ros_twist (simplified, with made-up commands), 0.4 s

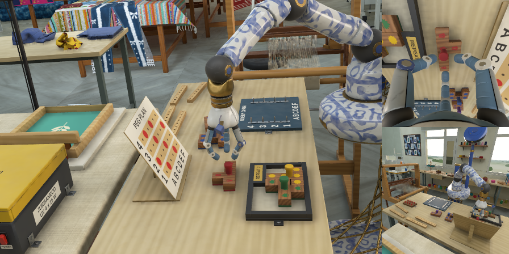R 592 241 92, 0 0 -100, 71 -71 1, 40, tips 0 -28 146, 25 14 147, -24 14 147. Base. Camera 771 1461 727, -7 -91 -40, -99 12 -10

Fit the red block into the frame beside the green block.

twist: {linear: {x: -0.010, y: 0.003, z: -0.050}, angular: {x: 0.01, y: 0.02, z: 0.00}}
gripper: {position: 0.036}
thumb: {thumb_x: 0.000, thumb_y: 0.006, thumb_z: 0.000}
index: {index_x: -0.008, index_y: -0.004, index_z: 0.000}
middle: {middle_x: 0.009, middle_y: -0.003, middle_z: 0.000}
cmd_vel: {linear: {x: 0.000, y: 0.000}, angular: {z: 0.000}}
